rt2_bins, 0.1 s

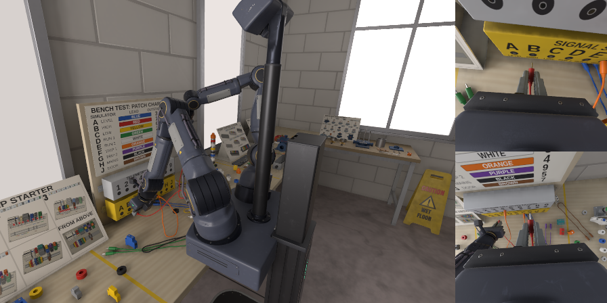R 465 -89 384, 50 -1 -86, -1 -100 0, 11. L 519 122 71, 57 0 -82, 0 -100 0, 11. Base. Camera -272 685 679, 47 -82 -32, -86 -51 4

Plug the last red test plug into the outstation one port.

0 128 128 128 128 128 128 255 130 128 128 127 126 128 254 128 128 128
